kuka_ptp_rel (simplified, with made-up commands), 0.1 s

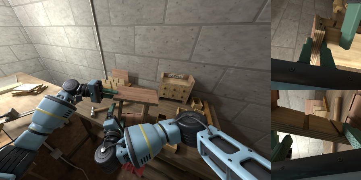R joints 99 0 -103 101 -11 -107 -7, 536 61 951, 99 -7 -11, -12 -31 -94, 110. L joints 80 25 -33 78 121 -78 27, 565 65 1058, -15 -98 -13, 2 13 -99, 18. Torso joints 408. Base. Head -4 35. Camera 201 -7 1332, 82 -6 -57, -7 -100 0

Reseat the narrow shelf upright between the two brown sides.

R: PTP_REL {A1 1.39, A2 0.33, A3 -0.65, A4 0.71, A5 2.49, A6 1.02, A7 -2.18}
L: PTP_REL {A1 0.08, A2 -0.01, A3 0.00, A4 0.05, A5 -0.02, A6 0.02, A7 0.09}
L: GRIP(0.0)
